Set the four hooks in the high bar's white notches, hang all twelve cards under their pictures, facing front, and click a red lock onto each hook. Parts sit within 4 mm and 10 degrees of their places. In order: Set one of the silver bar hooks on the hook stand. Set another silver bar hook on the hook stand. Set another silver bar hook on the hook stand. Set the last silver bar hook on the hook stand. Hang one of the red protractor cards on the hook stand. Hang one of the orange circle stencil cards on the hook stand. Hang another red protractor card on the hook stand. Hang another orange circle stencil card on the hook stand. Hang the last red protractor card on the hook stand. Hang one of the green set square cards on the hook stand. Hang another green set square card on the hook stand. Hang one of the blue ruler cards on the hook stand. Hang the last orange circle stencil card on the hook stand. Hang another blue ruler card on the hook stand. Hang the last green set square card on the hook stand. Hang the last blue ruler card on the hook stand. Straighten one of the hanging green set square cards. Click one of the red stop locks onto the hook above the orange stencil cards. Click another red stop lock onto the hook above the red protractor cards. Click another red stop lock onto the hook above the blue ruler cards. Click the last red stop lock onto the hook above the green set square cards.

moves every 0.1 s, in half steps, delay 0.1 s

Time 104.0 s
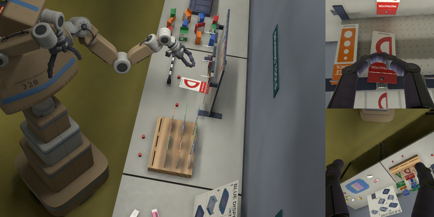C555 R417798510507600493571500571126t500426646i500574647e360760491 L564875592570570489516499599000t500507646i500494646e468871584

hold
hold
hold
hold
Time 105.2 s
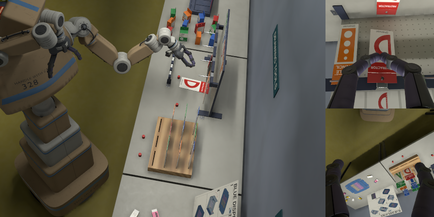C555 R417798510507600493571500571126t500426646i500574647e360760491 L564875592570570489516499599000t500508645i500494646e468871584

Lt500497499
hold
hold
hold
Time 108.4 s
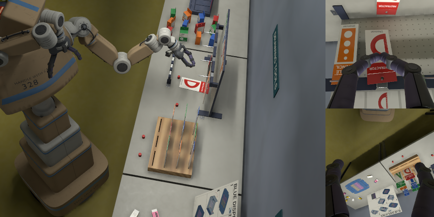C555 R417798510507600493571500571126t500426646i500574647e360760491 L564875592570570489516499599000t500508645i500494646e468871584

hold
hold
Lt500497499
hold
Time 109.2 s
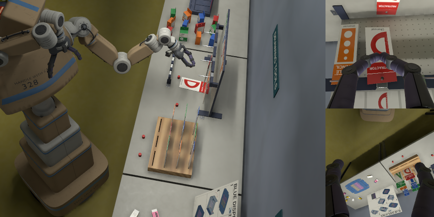C555 R417798510507600493571500571126t500426646i500574647e360760491 L564875592570570489516499599000t500507646i500494646e468871584

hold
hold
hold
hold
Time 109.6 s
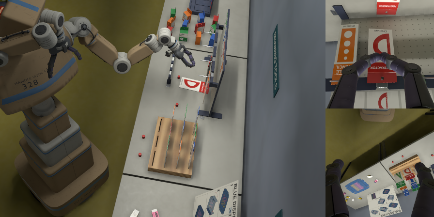C555 R417798510507600493571500571126t500426646i500574647e360760491 L564875592570570489516499599000t500508645i500494646e468871584

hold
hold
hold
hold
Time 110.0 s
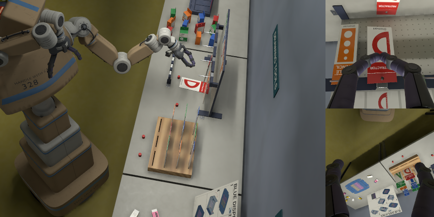C555 R417798510507600493571500571126t500426646i500574647e360760491 L564875592570570489516499599000t500508645i500494646e468871584

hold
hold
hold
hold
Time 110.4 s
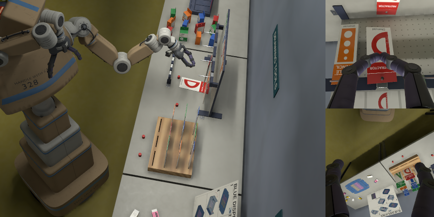C555 R417798510507600493571500571126t500426646i500574647e360760491 L564875592570570489516499599000t500508645i500494646e468871584

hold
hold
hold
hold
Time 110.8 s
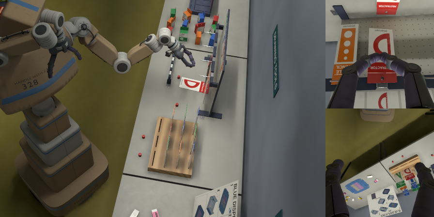C555 R417798510507600493571500571126t500426646i500574647e360760491 L564875592570570489516499599000t500508645i500494646e468871584

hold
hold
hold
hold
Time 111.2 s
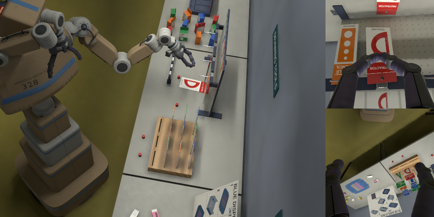C555 R417798510507600493571500571126t500426646i500574647e360760491 L564875592570570489516499599000t500508645i500494646e468871584

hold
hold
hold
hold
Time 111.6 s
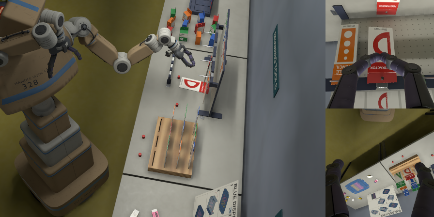C555 R417798510507600493571500571126t500426646i500574647e360760491 L564875592570570489516499599000t500508645i500494646e468871584

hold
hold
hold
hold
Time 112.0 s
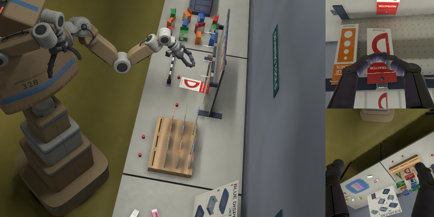C555 R417798510507600493571500571126t500426646i500574647e360760491 L564875592570570489516499599000t500508645i500494646e468871584

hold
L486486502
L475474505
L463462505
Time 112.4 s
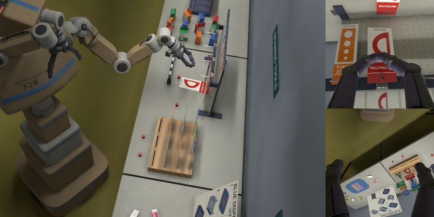C555 R417798510507600493571500571126t500426646i500574647e360760491 L563875592570570489516499599000t500508645i500494646e468871584

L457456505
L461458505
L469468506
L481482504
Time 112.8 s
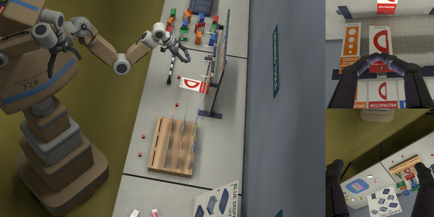C555 R417798510507600493571500571126t500426646i500574647e360760491 L556867593571570489516499599000t500508645i500494646e468871582

hold
L496494499
hold
hold
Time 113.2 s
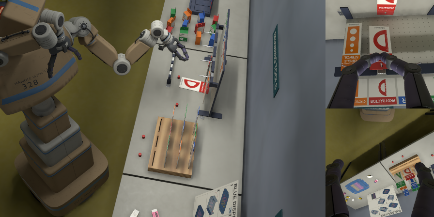C555 R417798510507600493571500571126t500426646i500574647e360760491 L554865593570570489516499599000t500508645i500494646e468871581

R494488499e504494501 L496488499e502490500
R494472499e504478501 L496472499e502472498
R494456499e506464501 L496454499e502456498
R496448501e508460501 L496444499e504448499
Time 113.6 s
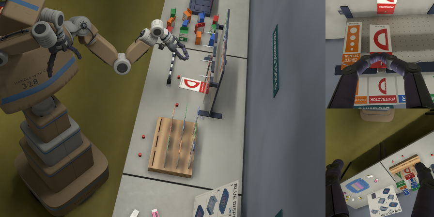C555 R417795510507600493571500571126t500426646i500574647e360758491 L554863593570570489516499599000t500508645i500494646e468869581

R496450501e508462501 L496446501e506448499
R496458499e506462501 L498454502e502454498
R496470499e504464501 L498468500e498462500
R496486499
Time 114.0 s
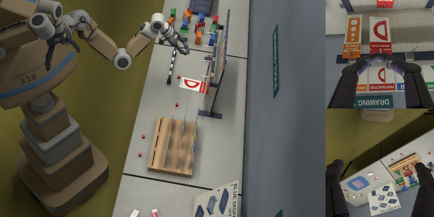C555 R417786510507600493571500571126t500426646i500574647e360749491 L554853593570570489516499599000t500508645i500494646e469858580

hold
hold
hold
L496494501
